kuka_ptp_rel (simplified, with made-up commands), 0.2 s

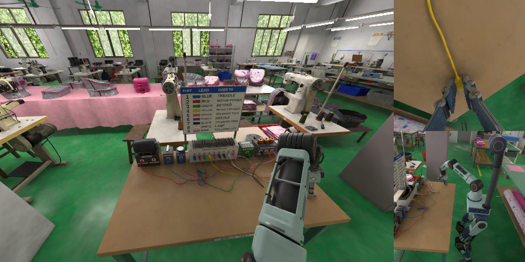R joints 37 66 -25 64 6 47 70, 393 -566 24, -17 -29 -94, 86 -51 0, 17. Torso joints 364. Base. Head -6 32. Camera 9 126 722, 84 -9 -53, -10 -99 0

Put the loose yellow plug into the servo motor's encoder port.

PTP_REL {A1 -1.54, A2 -3.59, A3 -0.41, A4 4.55, A5 -0.70, A6 -1.59, A7 -1.05}
GRIP(0.0)
